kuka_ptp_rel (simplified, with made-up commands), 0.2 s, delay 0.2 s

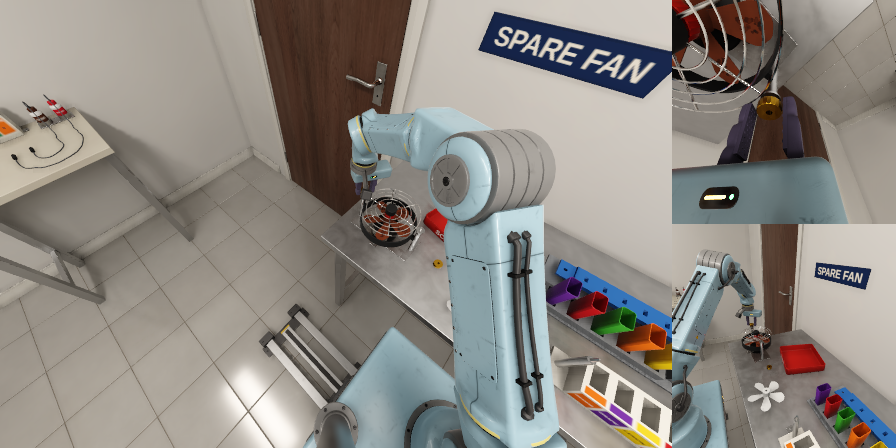R joints -50 44 11 79 -27 68 -13, 394 502 132, -1 1 -100, -83 55 1, 32. Torso joints 486. Camera -7 232 661, 42 38 -83, 67 -74 0

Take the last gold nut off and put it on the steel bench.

PTP_REL {A1 -3.10, A2 0.75, A3 -6.32, A4 -1.57, A5 4.88, A6 1.13, A7 21.32}
